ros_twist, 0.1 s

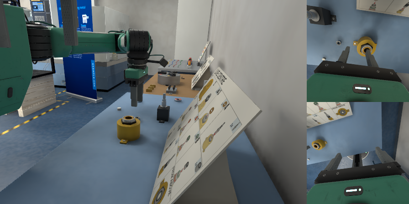R 446 -101 341, 0 -1 -100, 0 -100 1, 110. L 445 300 127, 0 1 -100, 0 -100 -1, 52. Base. Camera 665 -331 345, -23 92 -32, 97 26 4

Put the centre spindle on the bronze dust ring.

right_twist: {linear: {x: 0.000, y: 0.000, z: 0.000}, angular: {x: 0.00, y: 0.00, z: 0.00}}
right_gripper: {position: 0.110}
left_twist: {linear: {x: 0.089, y: 0.213, z: 0.057}, angular: {x: -0.03, y: 0.01, z: -0.02}}
left_gripper: {position: 0.046}
cmd_vel: {linear: {x: 0.000, y: 0.000}, angular: {z: 0.00}}
